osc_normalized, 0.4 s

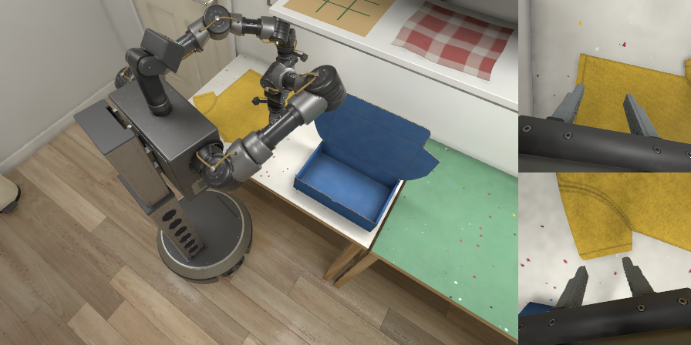R 439 -114 86, 0 0 -100, 76 65 0, 53. L 656 29 120, 2 -15 -99, -99 -14 1, 60. Base. Camera -145 -665 1060, 34 38 -86, 74 -68 -1

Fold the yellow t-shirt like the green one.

[0.005, 0.008, -0.133, 0.000, 0.001, -0.004, 0.31, 0.117, -0.164, -0.182, -0.086, -0.015, 0.007, 0.18, 0.000, 0.000, 0.000]
